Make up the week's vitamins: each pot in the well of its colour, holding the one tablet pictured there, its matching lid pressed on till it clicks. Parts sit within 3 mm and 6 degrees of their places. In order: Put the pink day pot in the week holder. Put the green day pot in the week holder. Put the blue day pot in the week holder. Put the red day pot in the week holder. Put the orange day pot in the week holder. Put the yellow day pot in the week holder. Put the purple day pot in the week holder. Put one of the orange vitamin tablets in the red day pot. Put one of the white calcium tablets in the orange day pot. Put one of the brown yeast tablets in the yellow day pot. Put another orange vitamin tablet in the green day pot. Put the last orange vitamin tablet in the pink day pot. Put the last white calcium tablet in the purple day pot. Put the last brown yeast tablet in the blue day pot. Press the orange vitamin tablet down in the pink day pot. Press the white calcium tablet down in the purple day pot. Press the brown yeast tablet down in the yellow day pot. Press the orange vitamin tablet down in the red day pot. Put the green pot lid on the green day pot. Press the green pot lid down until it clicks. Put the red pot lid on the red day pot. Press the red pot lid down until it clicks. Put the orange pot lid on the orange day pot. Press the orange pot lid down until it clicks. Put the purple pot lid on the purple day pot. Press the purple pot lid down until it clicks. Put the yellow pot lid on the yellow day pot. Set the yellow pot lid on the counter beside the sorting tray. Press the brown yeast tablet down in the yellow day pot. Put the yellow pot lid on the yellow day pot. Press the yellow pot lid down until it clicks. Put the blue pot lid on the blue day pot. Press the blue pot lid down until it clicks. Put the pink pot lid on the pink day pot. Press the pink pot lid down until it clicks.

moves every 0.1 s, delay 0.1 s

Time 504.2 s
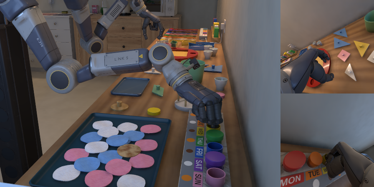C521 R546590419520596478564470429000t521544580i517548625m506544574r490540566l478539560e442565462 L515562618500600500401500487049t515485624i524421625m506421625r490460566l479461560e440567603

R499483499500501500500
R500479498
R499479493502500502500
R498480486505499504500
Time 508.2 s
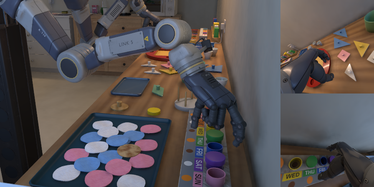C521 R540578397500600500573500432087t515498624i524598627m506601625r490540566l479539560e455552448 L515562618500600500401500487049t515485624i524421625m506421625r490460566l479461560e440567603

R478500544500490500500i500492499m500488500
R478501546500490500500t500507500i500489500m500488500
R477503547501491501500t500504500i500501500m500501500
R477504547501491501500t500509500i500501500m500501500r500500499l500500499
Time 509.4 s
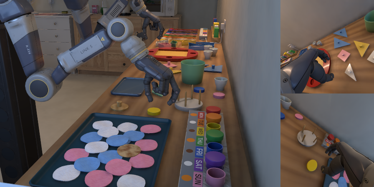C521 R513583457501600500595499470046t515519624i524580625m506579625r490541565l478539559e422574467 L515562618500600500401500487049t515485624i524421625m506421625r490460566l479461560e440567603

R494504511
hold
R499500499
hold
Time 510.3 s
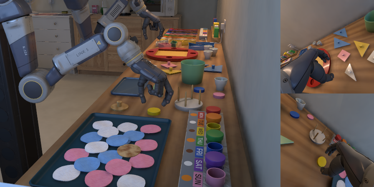C521 R510588463499600500597501477051t515514624i524580625m506580625r490540566l478539560e418575467 L515562618500600500401500487049t515485624i524421625m506421625r490460566l479461560e440567603

R499514500t500504500i500496500m500496500
R499508499t500505500i500495500m500495500
R499504499i500495500m500495500
Rt500504500i500495500m500495500
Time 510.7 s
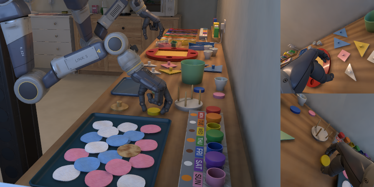C521 R510594463500600500597500477043t515518624i524576625m506576625r490540566l478539560e414575467 L515562618500600500401500487049t515485624i524421625m506421625r490460566l479461560e440567603

Rt500504500i500495500m500495500
Ri500495500m500495500
R499498499t500501500i500499500m500499500
R500492498t500506499i500498499m500498499r500501499l501500499
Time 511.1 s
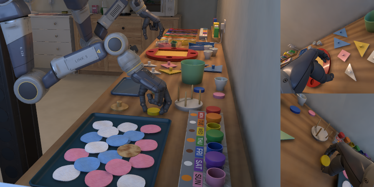C521 R510594463500600500597500477038t515519625i524572626m506572626r490540566l478539560e414575467 L515562618500600500401500487049t515485624i524421625m506421625r490460566l479461560e440567603

R503484495t501511498i499496499m500496498r500500497l501500497
R511479486t501514497i499495499m500494498
R519478476r500500497l501500497
R526482468i500493499m500493498r500500497l501501497
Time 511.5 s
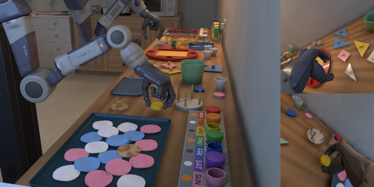C521 R514587459500600500597500477036t515521624i523572625m506572625r490540563l479539557e419575467 L515562618500600500401500487049t515485624i524421625m506421625r490460566l479461560e440567603

R529486463r500500497
R530488461r500500497l500500498
R530490462i499494499r500500497l500500498
R531493462
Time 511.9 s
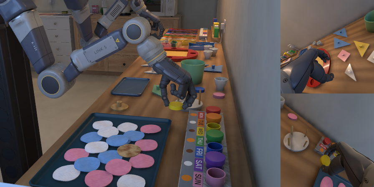C521 R527581442499600500597501477036t515521624i524571625m506572625r490540560l479539554e435569463 L515562618500600500401500487049t515485624i524421625m506421625r490460566l479461560e440567603

R531495461
R530497462500500499500r500501498l500501499
R528499465
R521501473
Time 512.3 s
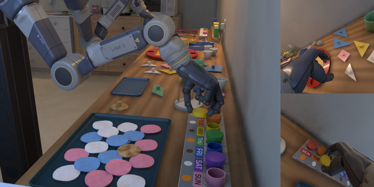C521 R541579426499600501597501477036t515521624i524572625m506572625r490540557l479540552e448560455 L515562618500600500401500487049t515485624i524421625m506421625r490460566l479461560e440567603

R514502481r499501499l500501499
R507502491
hold
Rr500502499
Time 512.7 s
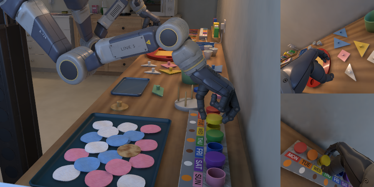C521 R547580419499600501597501477036t515521624i524572625m506572625r490541556l478541551e454554451 L515562618500600500401500487049t515485624i524421625m506421625r490460566l479461560e440567603

hold
R499500499500500501500
R503503498503500507500
R507506498506500512500
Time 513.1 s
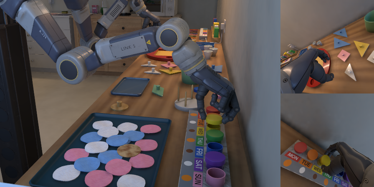C521 R547580419499600500597501477036t515521624i524572625m506572625r490543556l478541551e454554451 L515562618500600500401500487049t515485624i524421625m506421625r490460566l479461560e440567603

R505507499504500509500
R499506500
R494503501
R491500501499500497500
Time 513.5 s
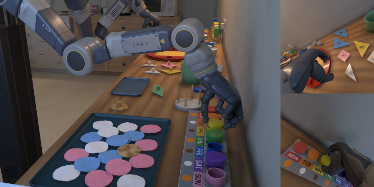C521 R548584418487599506596514478036t515521624i524572625m506572625r490543556l478541551e460547448 L515562618500600500401500487049t515485624i524421625m506421625r490460566l479461560e440567603

R492501501499500493500
R495502501498500490500
R498503500498500492500
R500502500499500496500t501509499i499495499m500495499
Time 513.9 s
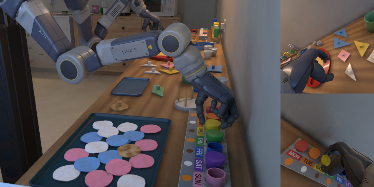C521 R546584419498600503597503477036t515521624i524572625m506572625r490543556l478541551e454554451 L515562618500600500401500487049t515485624i524421625m506421625r490460566l479461560e440567603

R501500500500500498500t500503500i500498500m500498500
Rt500499500i500501500m500501500
R499498499t500498500i500502500m500502500
R498496499t500497500i500504500m500504500
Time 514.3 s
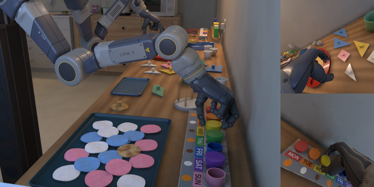C521 R547585419500600503597500477038t515520624i524572626m506573625r490543556l478541551e453555451 L515562618500600500401500487049t515485624i524421625m506421625r490460566l479461560e440567603

R498491500t500496500i500505500m500504500
R495488501t500497500m500504500r500499502l500499502
R486491503498500500500r500497503l500499504
R478498505497500501500r500498506l500499503
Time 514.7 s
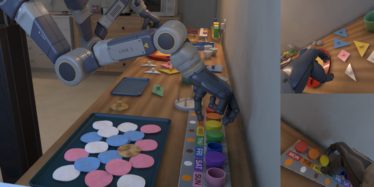C521 R545581419501600502597500477047t515516624i524578625m506578625r490542557l478541552e453555451 L515562618500600500401500487049t515485624i524421625m506421625r490460566l479461560e440567603

R482503504r500499504l501499505
R491505501
R497507499r500500502l501499504
R499509499r500500502l500500502
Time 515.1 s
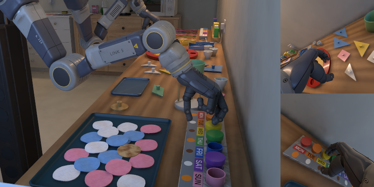C521 R539582421500600500597500477048t515515624i524578625m506578625r490540562l479539558e448560453 L515562618500600500401500487049t515485624i524421625m506421625r490460566l479461560e440567603

R498513499r500500502
R498516499i500502500r500500502
R498520499r500500502
R497523499501500503500
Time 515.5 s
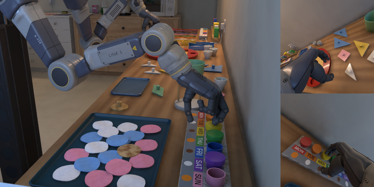C521 R540583420503600499597497477046t515515624i524576625m506576624r490540565l478539559e447560453 L515562619500600500401500487049t515485624i524421625m506421625r490460566l479461560e440567602

R496523499i500505501m500504502
hold
Ri500507502m500506503
hold
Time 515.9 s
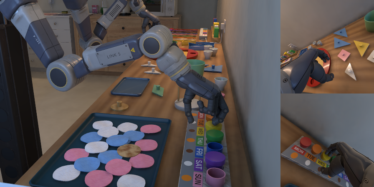C521 R540583420505600499597495477045t515515624i524575624m506575624r490540566l478539559e446561454 L515562619500600500401500487049t515485624i524421625m506421625r490460566l479461560e440567602

R496520499i500508502m500507503
R496508499i500509502m500508503
R497495500t500498500i500510502m500509503
R500486502i500508501m500507502
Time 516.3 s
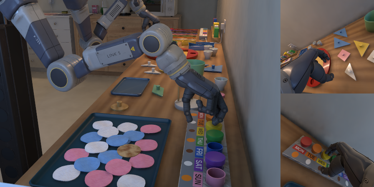C521 R539582421503600500597497477049t515515624i524580626m506580626r490540566l478539559e447561453 L515562618500600500401500487049t515485624i524421625m506421625r490460566l479461560e440567602

R501480509500501502500i500501500
R502479525500502501500i500496499m500497499e508495511
R505485541500503500500i500495499m500495498
R507490548500503500500
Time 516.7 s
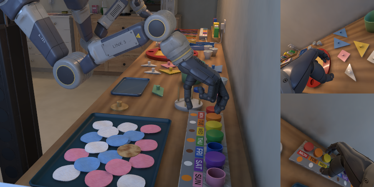C521 R541575428500600500597500475054t515514624i524582626m506583626r490540566l478539559e450559455 L515562618500600500401500487049t515485624i524421625m506421625r490460566l479461560e440567603

R508494550500502500500
R508496550500502500500i500499500m500499500
R508498550500502500500
R508499551501502500500
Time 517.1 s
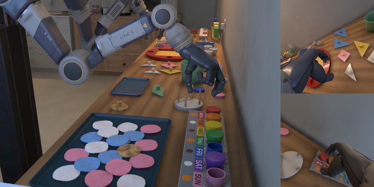C521 R545573451500600500596500472052t515513624i524580626m506580625r490540566l478539559e451559463 L515562618500600500401500487049t515485624i524421625m506421625r490460566l479461560e440567603

R508499551501503500500
R508500551
R507502550500502500500
R507503550500502500500
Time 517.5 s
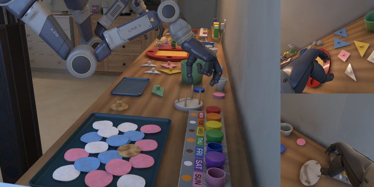C521 R549573474500600500595500468051t515513624i524580626m506580625r490540566l478539559e454557472 L515562618500600500401500487049t515485624i524421625m506421625r490460566l479461560e440567603

R508504550500502500500
R508506550500502500500
R507508549500503499500
R507512547500503499500
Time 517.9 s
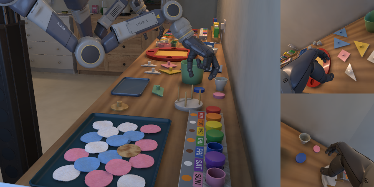C521 R553576497499600500594500465051t515513624i524580626m506580625r490540566l478539559e457551481 L515562618500600500401500487049t515485624i524421625m506421625r490460566l479461560e440567603

R506515542500502500500
R504517529501502500500
R502517516
R500510506
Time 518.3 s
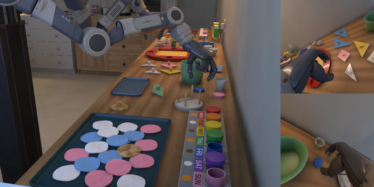C521 R556583513499600500592501461051t515513624i524580626m506580625r490540566l478539559e461544489 L515562619500600500401500487049t515485624i524421625m506421625r490460566l479461560e440567603

hold
hold
hold
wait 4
R498511499
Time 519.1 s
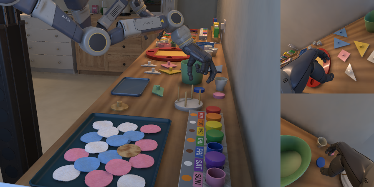C521 R556584514500600500592500461051t515513624i524580626m506580625r490540566l478539559e461544490 L515562618500600500401500487049t515485624i524421625m506421625r490460566l479461560e440567603

R498522499
R498521499
R499514499t500504500i500496500m500496500
R499508500t500505500i500495500m500495500
